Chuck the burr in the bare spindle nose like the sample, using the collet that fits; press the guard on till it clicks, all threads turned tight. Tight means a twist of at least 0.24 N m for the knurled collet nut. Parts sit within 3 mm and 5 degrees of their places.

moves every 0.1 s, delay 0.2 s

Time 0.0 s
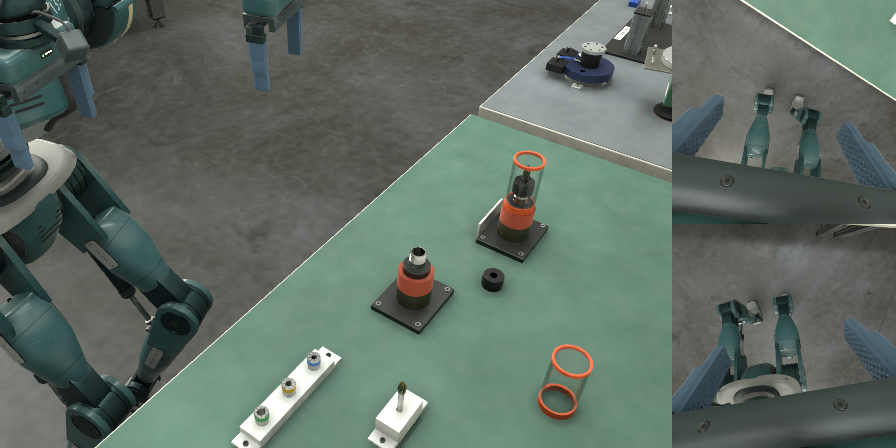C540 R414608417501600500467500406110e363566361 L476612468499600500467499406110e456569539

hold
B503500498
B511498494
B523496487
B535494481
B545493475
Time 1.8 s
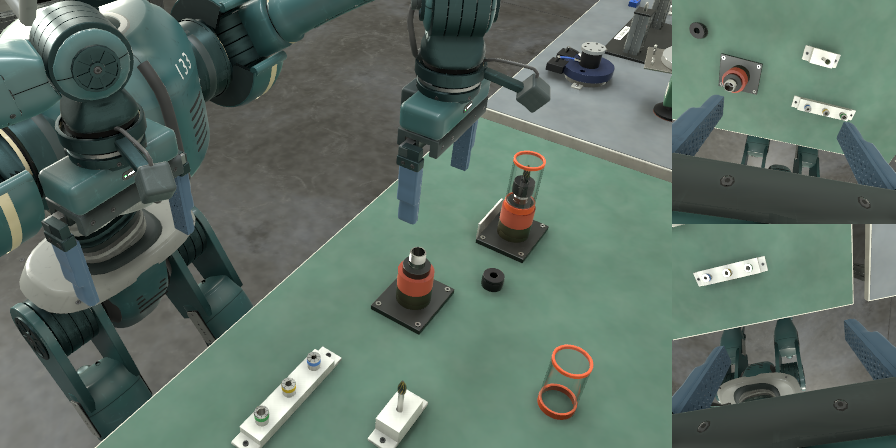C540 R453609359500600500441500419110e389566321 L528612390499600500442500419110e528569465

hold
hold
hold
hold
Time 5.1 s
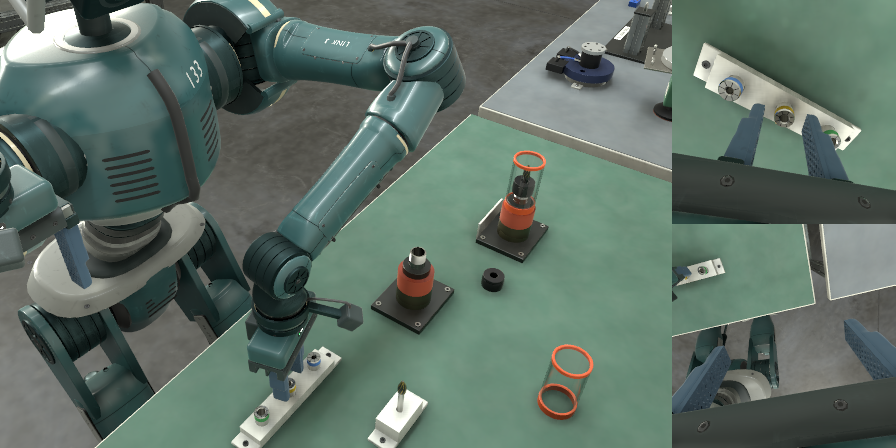C540 R431608343500600500440500420110e366584317 L482683380500600500467500406038e525593430

hold
hold
L500500500500500500470
hold
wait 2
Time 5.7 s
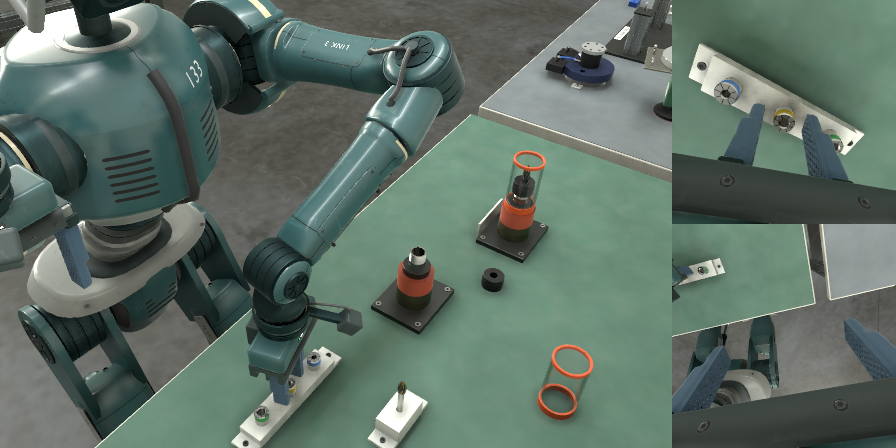C540 R431608343500600500440500420110e366584317 L482684380500600500467500406034e525594430

hold
hold
L500494500500499500500
L500484500500497500500
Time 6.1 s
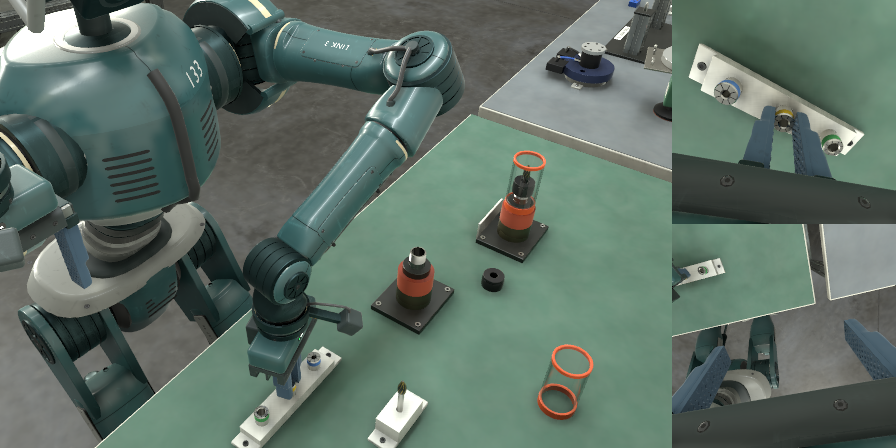C540 R431608343500600500440500420110e366584317 L482684380500600500467500406018e525594430

L505475504500493500500
L513469512500487500500
L521471521500483501500e513477531
L527478528500481501500
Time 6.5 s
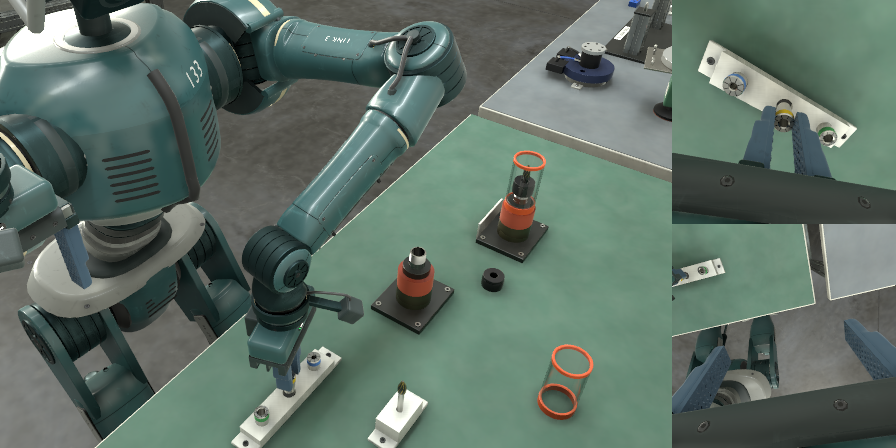C540 R431608343500600500440500420110e366584317 L483676381500600500474500403018e527588435

L530484531501481500500
L531485531501482500500
L531484530500482500500
L531484531500482500500
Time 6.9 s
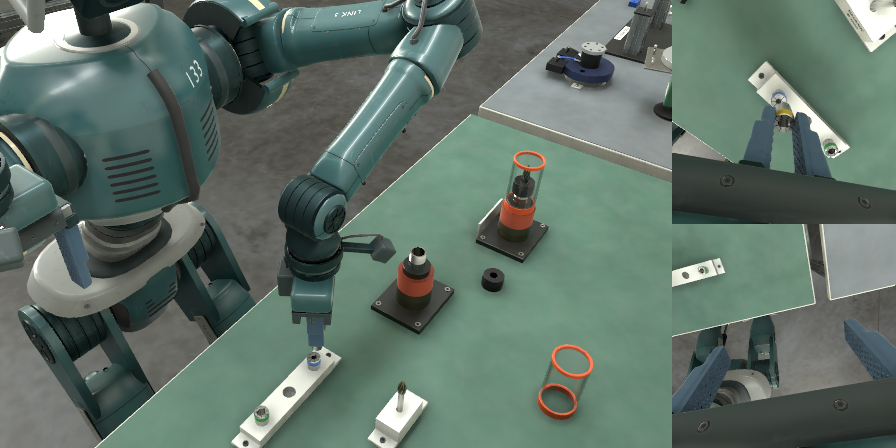C540 R431608343500600500440500420110e366584317 L495667393500600500502500400018e534581453

L531485531501481500500e505491545
L531485531501481500500e502492545
L531485531500482500500e500495547
L531484531500482500500
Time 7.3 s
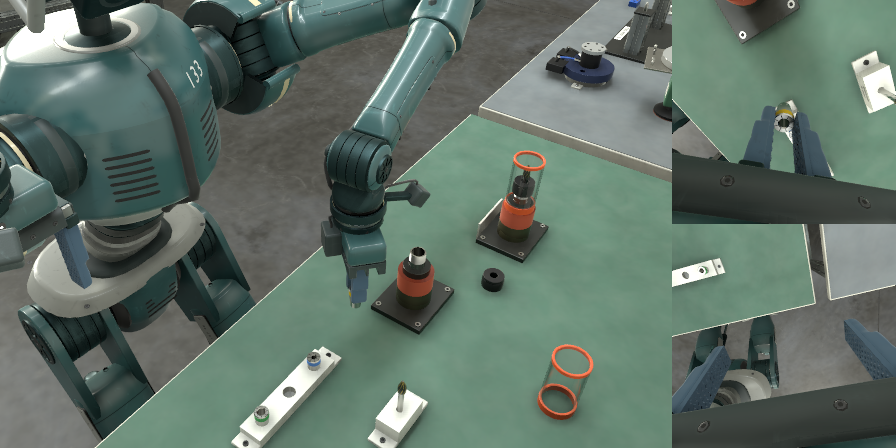C540 R431608343500600500440500420110e366584317 L508661406500600500529500404018e537578473

L531485530501482500500
L531485530501482500500
L526490526500484499500
L519498519500487499500
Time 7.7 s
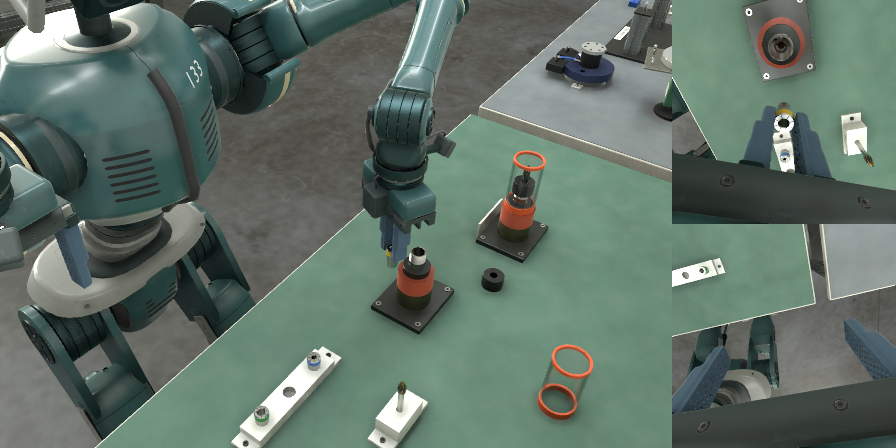C540 R431608343500600500440500420110e366584317 L521654420499600500553500415018e535579493

L511503511501492500500
L504502504
hold
hold
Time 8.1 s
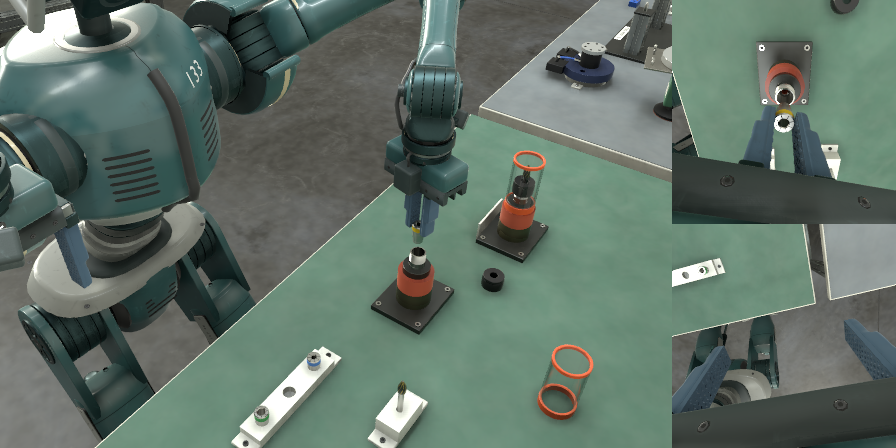C540 R431608343500600500440500420110e366584317 L528653427500600500566500425018e534581500

L500500500
hold
L500502500
L501507499
L501511499
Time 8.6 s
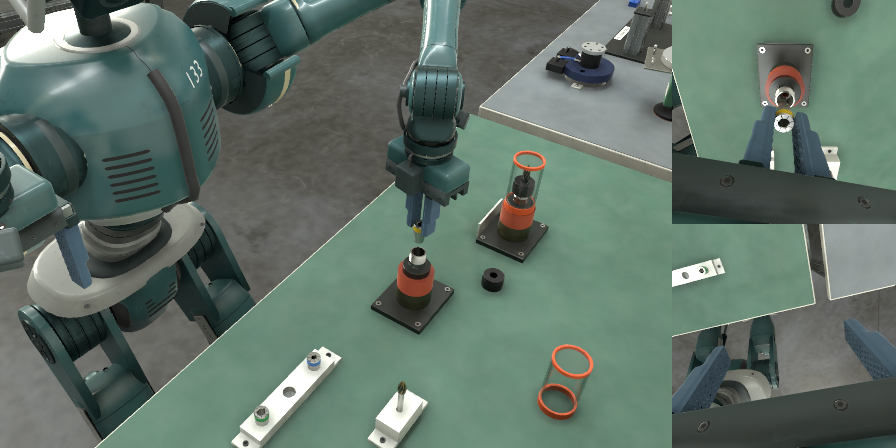C540 R431608343500600500440500420110e366584317 L528653427500600500566500425018e534581500

L501514499e502502497
L500516500e503506497
L500517500e504511499
L500515500e504513500
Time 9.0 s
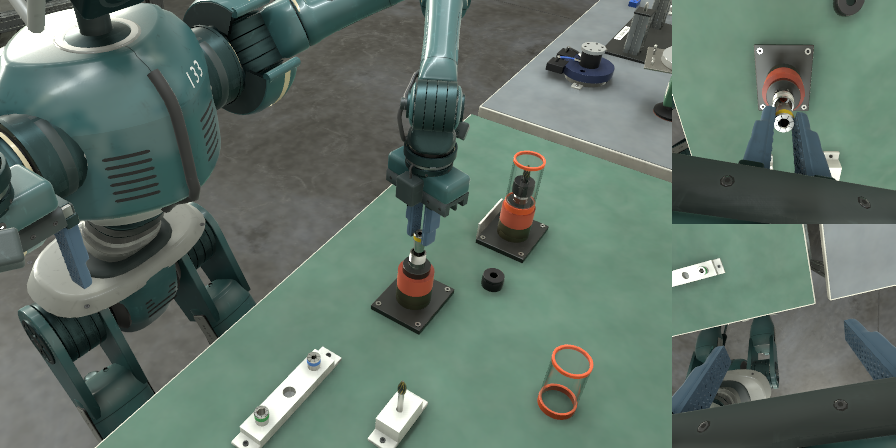C540 R431608343500600500440500420110e366584317 L528659426500600500566501425018e535583498

L500512500
R500500500 L500507500
L500503500
hold
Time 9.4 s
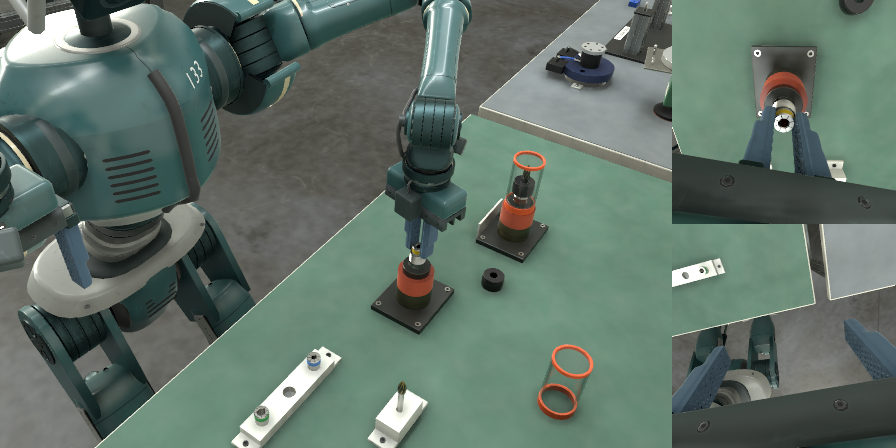C540 R431608343500600500440500420110e366584317 L528664426500600500566500425018e536586498

hold
L500502500500500500514
hold
hold
hold
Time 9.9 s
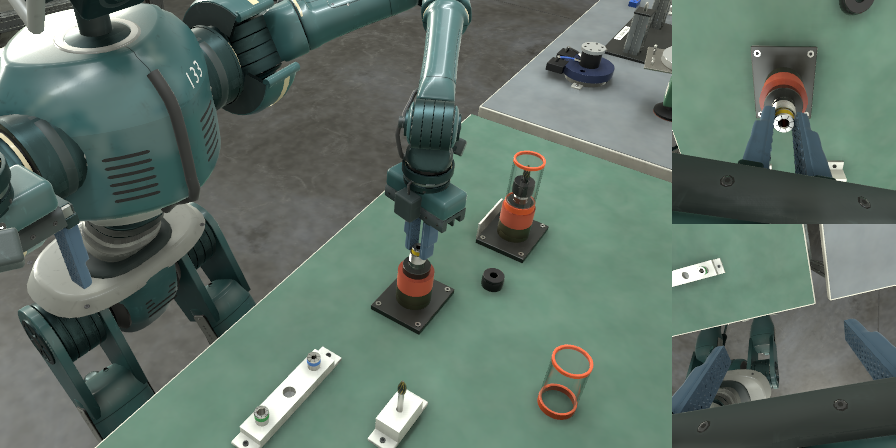C540 R431608343500600500440500420110e366584317 L528664426500600500566500425028e537587497

L500493500500499500500
L500482500500497500500
L498476493500493500500
L496477481500487500500
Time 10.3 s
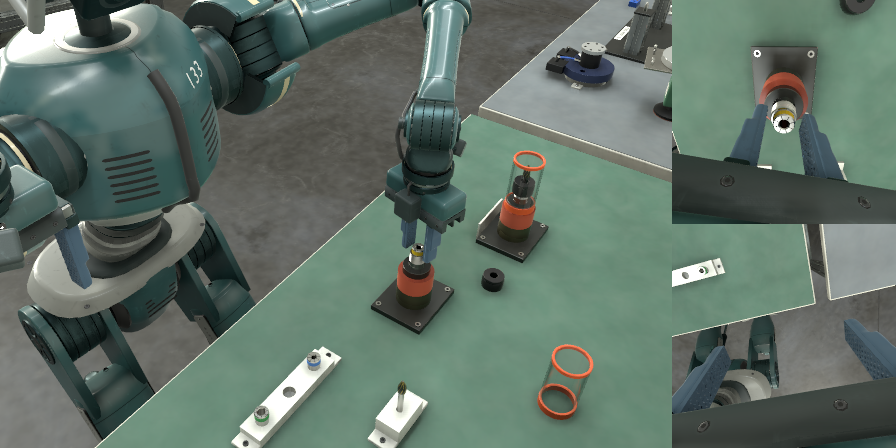C540 R431608343500600500440500420110e366584317 L528663426500600500567500426032e536586498

L495485469500482500500
L494496462500481500500
L493504459500481499500e503492455
L492506458499481499500e500492454
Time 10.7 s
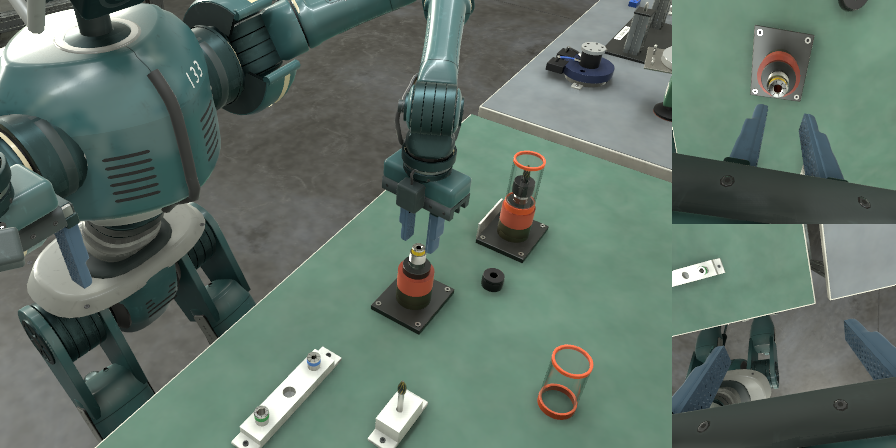C540 R431608343500600500440500420110e366584317 L527655417500600500581500441032e537581487

L492506458499481500500e498496456
L492506458499481500500e496499456
L493506458500481500500e494501456
L493506458499481500500e492503458
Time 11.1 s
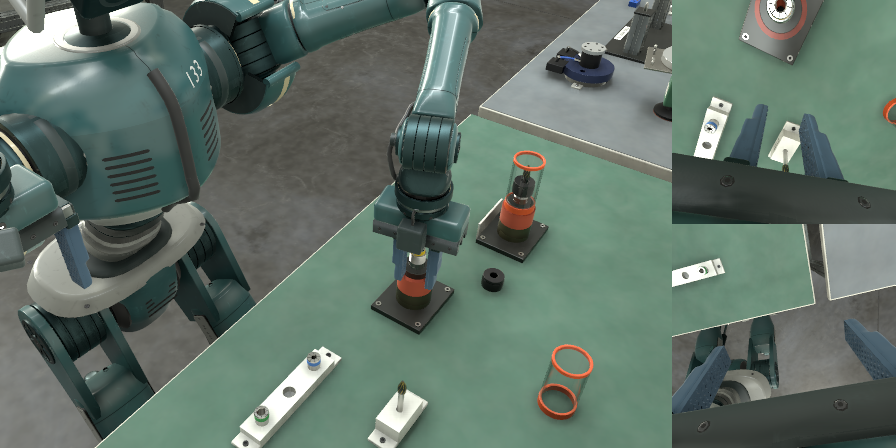C540 R431608343500600500440500420110e366584317 L523657399500600500594500466032e536579467

L492506458499481500500e489504458
L492506457499481499500
L494507463499483499500
L495511474499487500500
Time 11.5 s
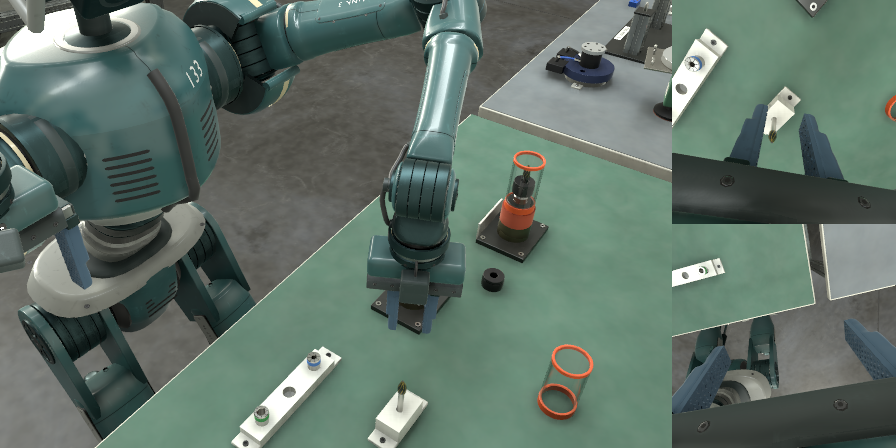C540 R431608343500600500440500420110e366584317 L520660381500600500600500494032e532580449

L497510486500491500500
L499506494
hold
hold
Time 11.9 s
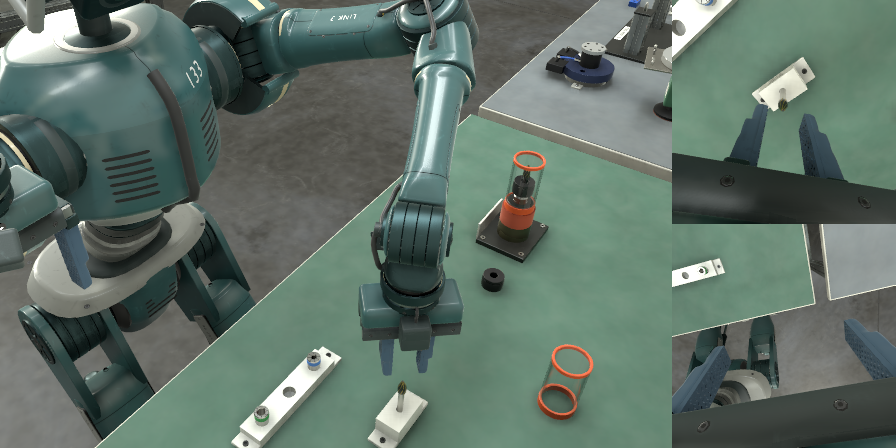C540 R431608343500600500440500420110e366584317 L518664371500600501599500511032e529583441

hold
hold
L500507500
L500516501
L499523501
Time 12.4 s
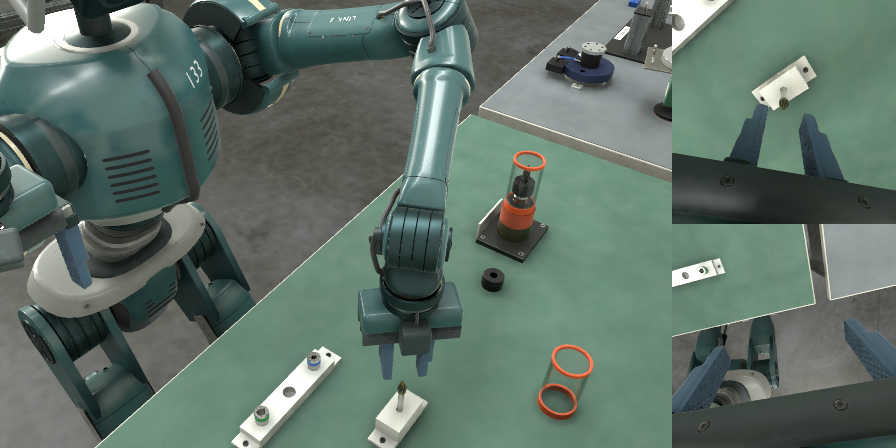C540 R431608343500600500440500420110e366584317 L519664371500600500599500511032e530584441

L500524500
L500519500
L500513500
L500507500
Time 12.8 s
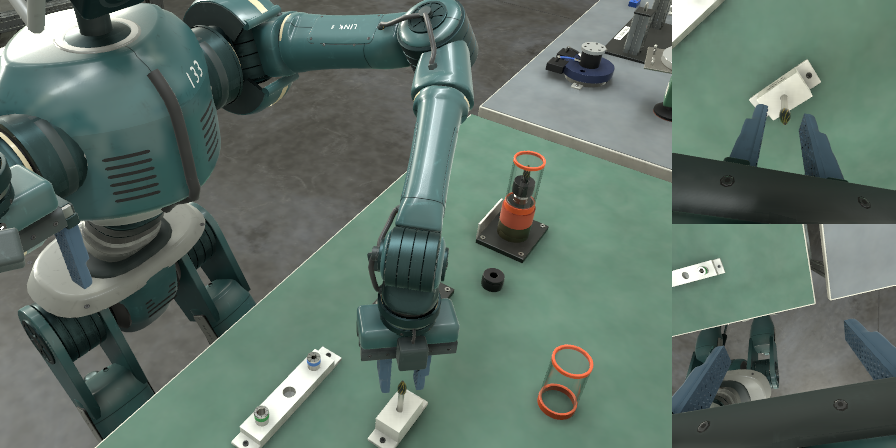C540 R431608343500600500440500420110e366584317 L518673371500600500599500511032e530589439

hold
hold
hold
L500500500500500500468
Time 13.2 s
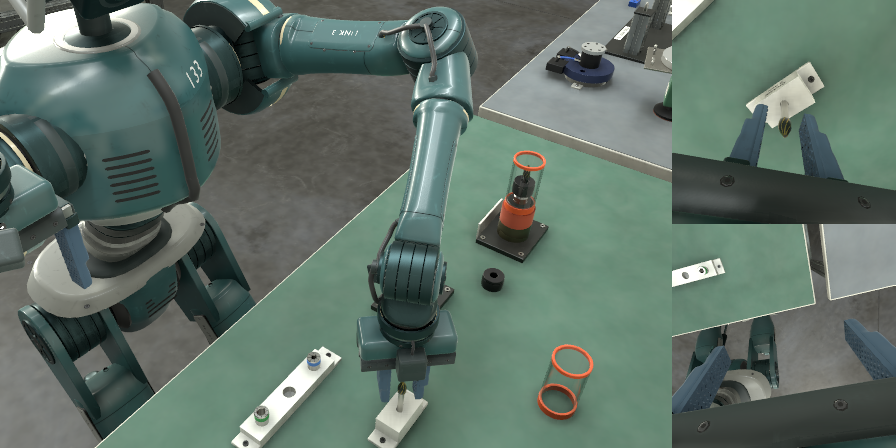C540 R431608343500600500440500420110e366584317 L518676371500600500599500511032e530590439

hold
hold
hold
hold
hold
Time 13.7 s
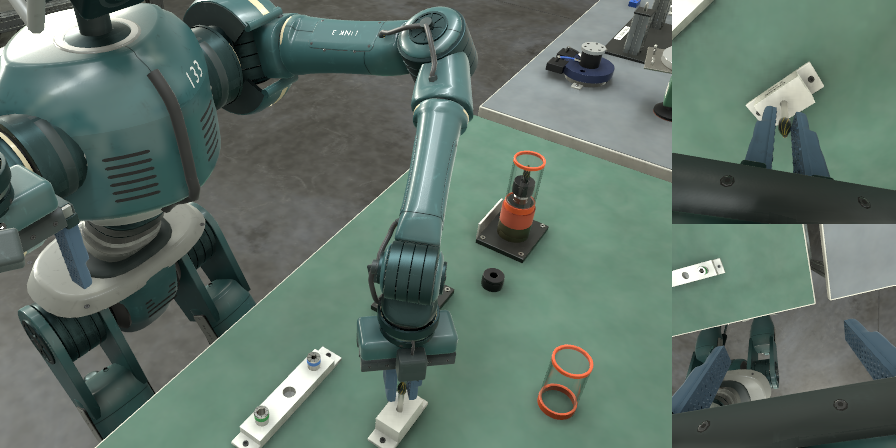C540 R431608343500600500440500420110e366584317 L518676371500600500599500511011e530590439

L500493500
L500482500
L501471504499496500500
L502463511500488500500
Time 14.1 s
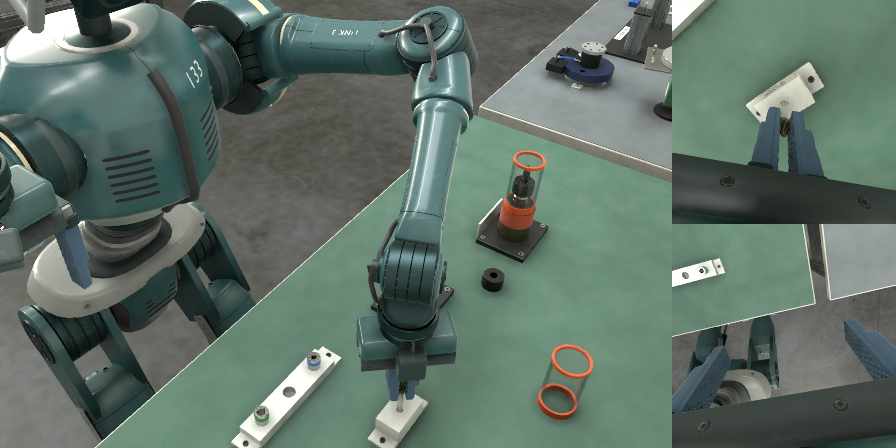C540 R431608343500600500440500420110e366584317 L518674371500600500599500511010e530588440

L504465522500482500500
L506473534500481500500e505475534
L507480542500481501500e506477541
L508483544500481501500
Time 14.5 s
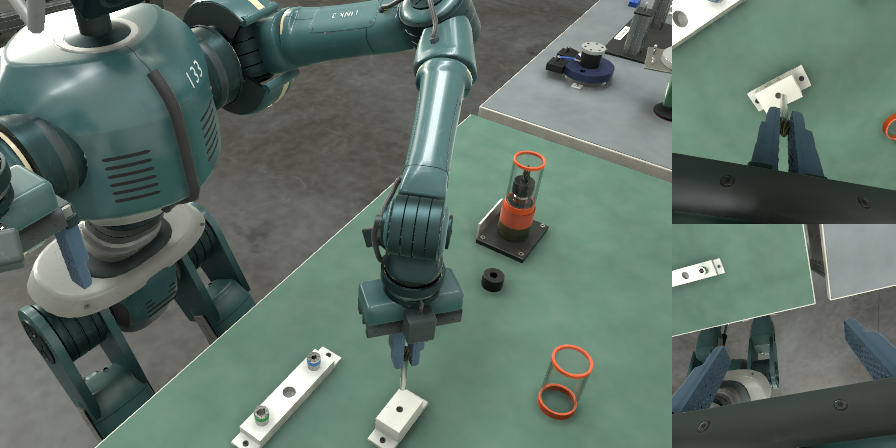C540 R431608343500600500440500420110e366584317 L520660378501600500596500529010e532578450

L508483545501480500500
L508484545501480500500
L508483545501481500500
L509484545501481501500
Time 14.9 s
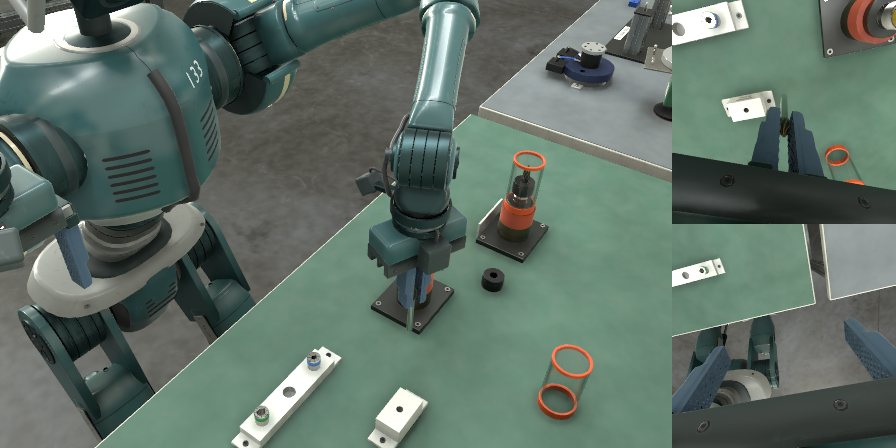C540 R431608343500600500440500420110e366584317 L523652397500600499583500555010e533571470

L508484544500481501500e498501550
L508484545500481500500e497508552
L507488539501483500500
L506497529501486500500
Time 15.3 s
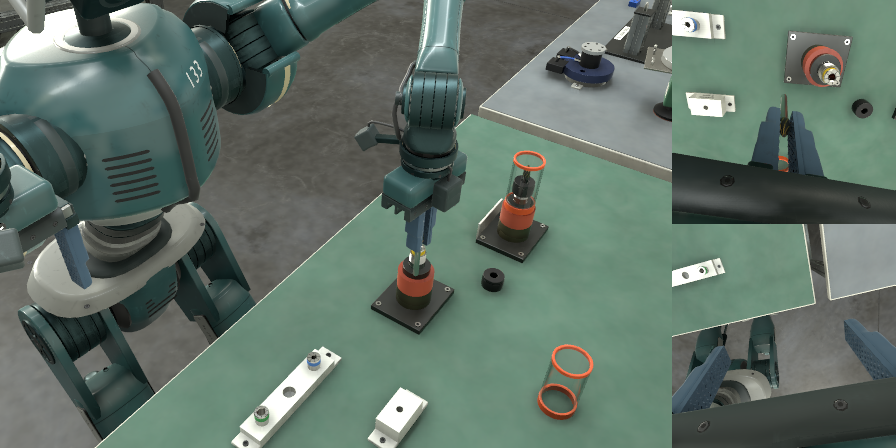C540 R431608343500600500440500420110e366584317 L526645416500600499565501576010e532571491

L504502517501491500500e500510517
hold
hold
L500500499500500500500
